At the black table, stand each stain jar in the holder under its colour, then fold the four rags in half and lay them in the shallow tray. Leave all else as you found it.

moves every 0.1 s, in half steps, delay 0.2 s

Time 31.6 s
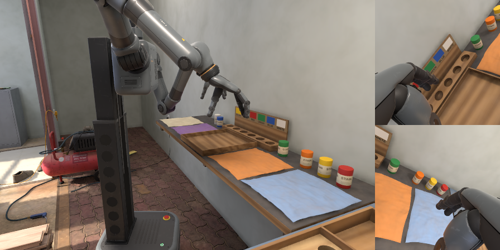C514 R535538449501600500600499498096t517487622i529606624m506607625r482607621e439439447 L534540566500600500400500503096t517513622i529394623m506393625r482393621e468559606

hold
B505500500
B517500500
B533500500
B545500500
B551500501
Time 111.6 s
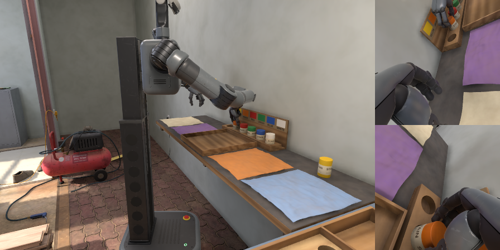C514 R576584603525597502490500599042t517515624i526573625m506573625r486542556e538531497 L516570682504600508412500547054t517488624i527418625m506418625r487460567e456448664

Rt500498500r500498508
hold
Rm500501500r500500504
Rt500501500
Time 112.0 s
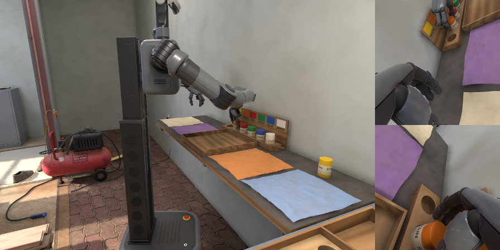C514 R576584603525597502490500599054t517510624i527581625m506581625r487540563e538531497 L516570682504600508412500547054t517488624i527418625m506418625r487460567e456448664

Rr500500502
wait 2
R498480499t500497500i500504500m500504500
R497458494
R496444475500506500500
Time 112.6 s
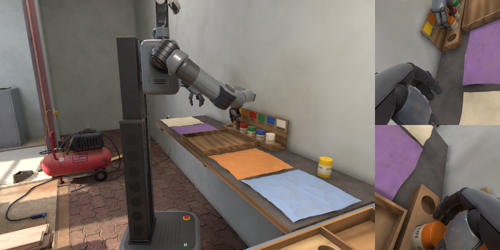C514 R576584603525597502490500599054t517511624i527581625m506582625r487540567e538531497 L516570682504600508412500547054t517488624i527418625m506418625r487460567e456448664

R495444451500514500500
R503458428500518500500
R511478413499520502500
R520492406499520502500e483488422
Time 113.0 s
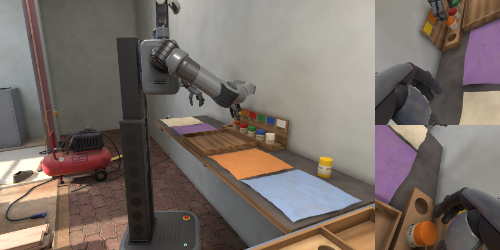C514 R575573597526597501495500600060t517509624i527585625m506586625r487540567e540528490 L516570682504600508412500547054t517488624i527418625m506418625r487460567e456448664

R521496407499520502500
R523498408500518500500
R525498409498518499500
R528498408497520501500
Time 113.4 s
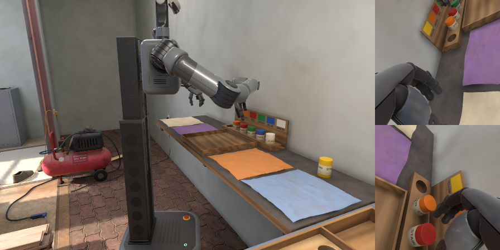C514 R579570577525597497510500599060t517508624i527585625m506586625r487540567e536525473 L516570682504600508412500547054t517488624i527418625m506418625r487460567e456447664

R529498409499520502500
R528500411500518500500
R531500410500518500500
R531500410500518500500e469478453
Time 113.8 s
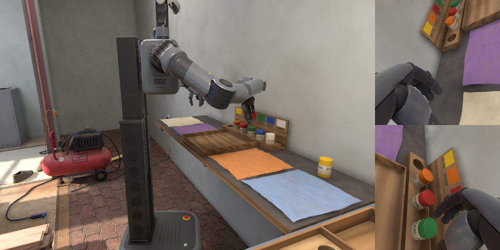C514 R585570557525597493524500597060t517508624i527585625m506586625r487540567e529523459 L516570682504600508412500547054t517488624i527418625m506418625r487460567e456447664

R533500411500520500500
R536500410498520499500
R535500412500518500500
R535500412500518500500
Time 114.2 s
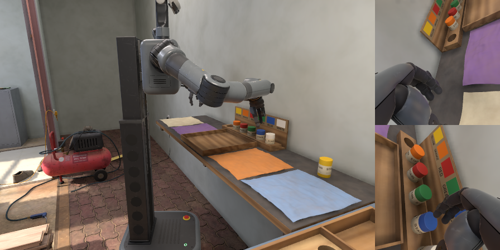C514 R592570537524597490538500593060t517508624i527585625m506586625r487540567e521519448 L516570682504600508412500547054t517488624i527418625m506418625r487460567e456447664

R537500411500518500500
R539502412500518500500
R539504412498516499500
R541502413498516499500
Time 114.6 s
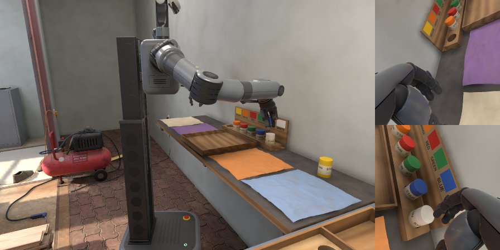C514 R599569517522597487550500586060t517508624i527585625m506586625r487540567e515516442 L516570682504600508412500547054t517488624i527418625m506418625r487460567e456447664

R540502415500518500500
R541504413500518500500
R541504413498518499500
R541504413498518499500
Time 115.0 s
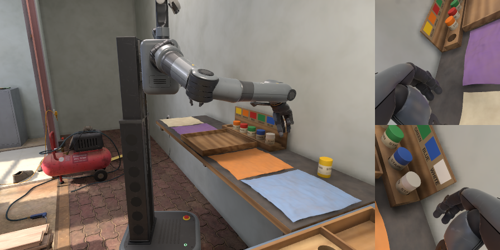C514 R608570497520597484561500579060t517508624i527585625m506586625r487540567e512514439 L516570682504600508412500547054t517488624i527418625m506418625r487460567e456447664

R543504414500516500500
R543506417500516500500
R543508417498518499500
R545516418498516499500
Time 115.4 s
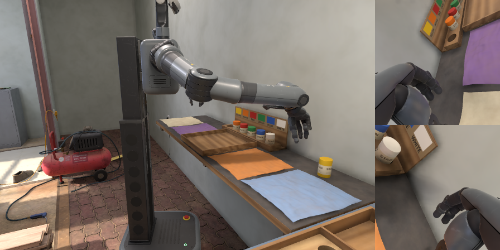C514 R617571478518597482571500570060t517508624i527585625m506586625r487540567e512514439 L516570682504600508412500547054t517488624i527418625m506418625r487460567e456447664

R543524426498512499500
R532524445498508499500
R520518468
R509508487499502497500
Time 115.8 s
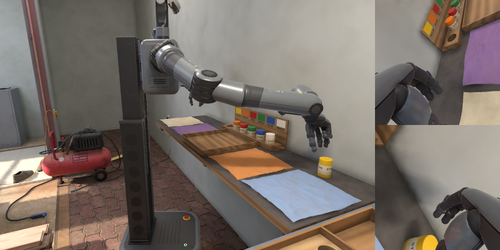C514 R626575460515597480579501562060t517508624i527585625m506586625r487540567e517516443 L516570682504600508412500547054t517488624i527418625m506418625r487460567e456447664

R502502496
R500500500500500500500
R500500500
hold
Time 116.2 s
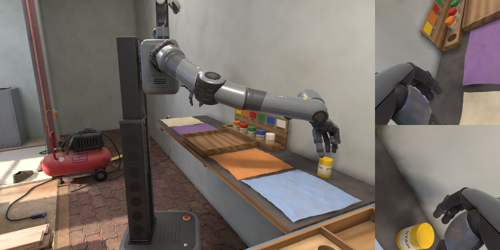C514 R629577456516597479580500560060t517508624i527585625m506586625r487540567e519517445 L516570682504600508412500547054t517488624i527418625m506418625r487460567e456447664

hold
R502506501
R503512504
R503520504
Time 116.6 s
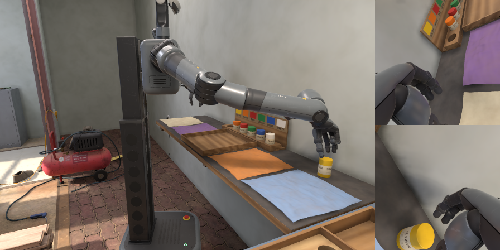C514 R629577456515597479580500560060t517508624i527585625m506586625r487540567e519517445 L516570682504600508412500547054t517488624i527418625m506418625r487460567e456447664

R504528502
R502530501
R500528500
R500522500
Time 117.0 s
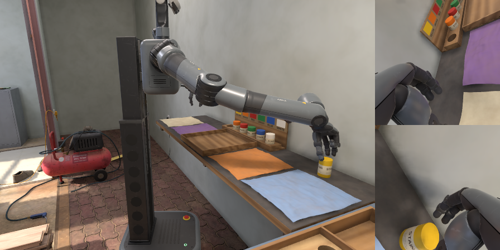C514 R630582456515597479580500560060t517508624i527585625m506586625r487540567e520519447 L516570682504600508412500547054t517488624i527418625m506418625r487460567e456447664

R500514500
R500506500
hold
hold
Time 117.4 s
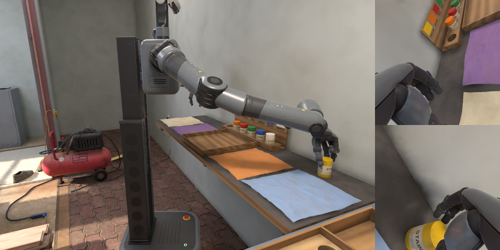C514 R630586456515597479580500560060t517508624i527585625m506586625r487540567e521521449 L516570682504600508412500547054t517488624i527418625m506418625r487460567e456447664

hold
Rt500506500i500495500m500495500
hold
Rm500495500
Rt500504500i500495500m500495500
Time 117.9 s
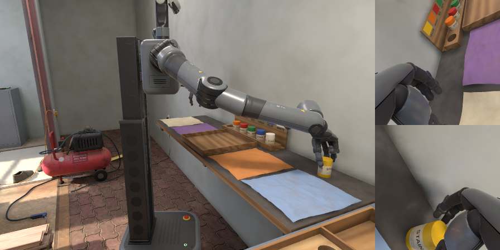C514 R630587456515597479580500560056t517511624i527583625m506584625r487540567e521521449 L516570682504600508412500547054t517488624i527418625m506418625r487460567e456447664

Rt500504500i500495500m500495500
Ri500495500m500495500
Rt500504500i500495500m500495500
Rt500504500i500495500m500495500
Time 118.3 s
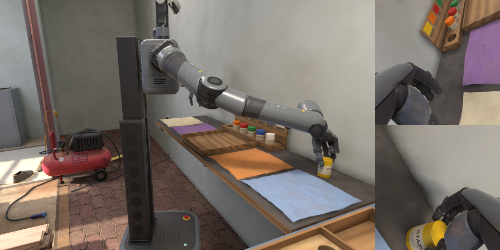C514 R630587456515597479580500560044t517516624i526577625m506577625r487540567e521521449 L516570682504600508412500547054t517488624i527418625m506418625r487460567e456447664

Rt500499500i500495500m500495500
Ri500499500m500498500
Rt501507499i500497499m500498499r500500499
Rt501516497i500495499m500496498r500500497
Rt502522496i499492499m500493498
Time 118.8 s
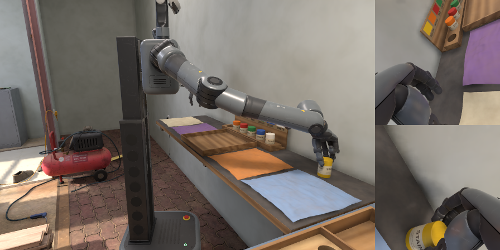C514 R630587456515597479580500560040t517516624i526572625m506572625r487540567e521521449 L516570682504600508412500547054t517488624i527418625m506418625r487460567e456447664

Rt501519496i499492498r500500497
Rt502519496i499490498m500491497r500500497
Rm500490497r500500497
Rr500500497
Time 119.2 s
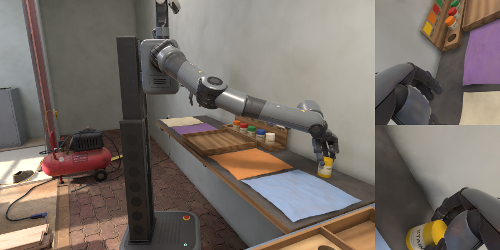C514 R630587456515597479580500560036t517520623i526573625m506573625r487540564e521521449 L516570682504600508412500547054t517488624i527418625m506418625r487460567e456447664

Rr500500497
hold
Rr500501497
hold
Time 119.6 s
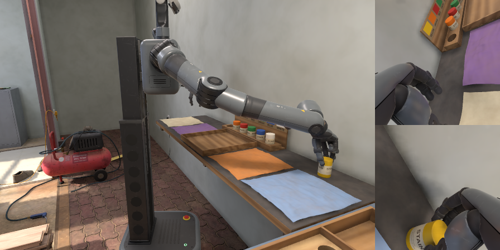C514 R630587456515597479580500560036t517520623i526573625m506572624r487540560e521521449 L516570682504600508412500547054t517488624i527418625m506418625r487460567e456447664

R500490500
R498470499
R496446498r500502499
R491424500
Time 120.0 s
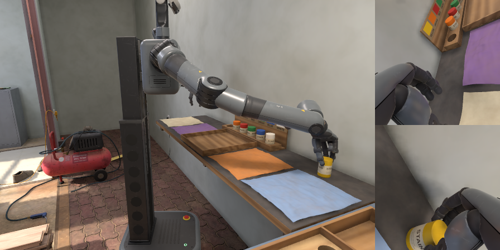C514 R630586456515597479580500560036t517520623i526573625m506572624r487541557e521521449 L516570682504600508412500547054t517488624i527418625m506418625r487460567e456447664

R479416505500496500500
R466420513500492500500
R457440533502486501500
R457466558502480501500
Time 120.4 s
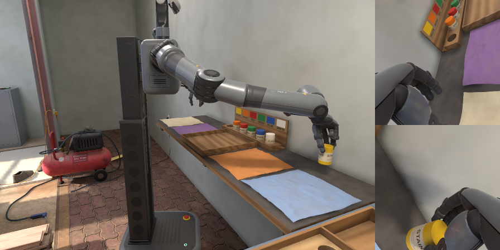C514 R628571456516596479579500561036t517520623i526573625m506572624r486543556e517514442 L516570682504600508412500547054t517488624i527418625m506418625r487460567e456447664

R459486575500478500500
R462494582500478500500
R464494583502480501500
R464494583502480501500
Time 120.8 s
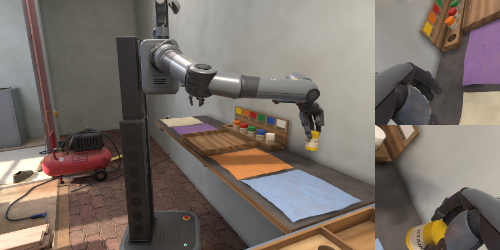C514 R619562468519596481570500571036t517520623i526573625m506572624r486543556e511510437 L516570682504600508412500547054t517488624i527418625m506418625r487460567e456447664

R462496582502482501500
R464498583502484501500
R464498583500484500500
R466496584500484500500
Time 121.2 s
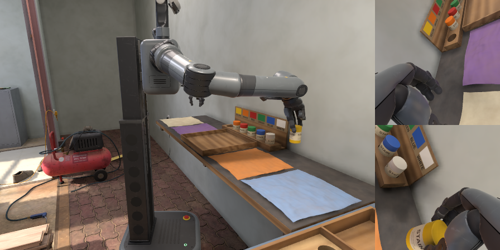C514 R610562488521597485558500581036t517520623i526573625m506572624r486543556e510511437 L516570682504600508412500547054t517488624i527418625m506418625r487460567e456447664

R467496582502484501500
R465498581502484501500
R464498583500484500500
R464498583500484500500
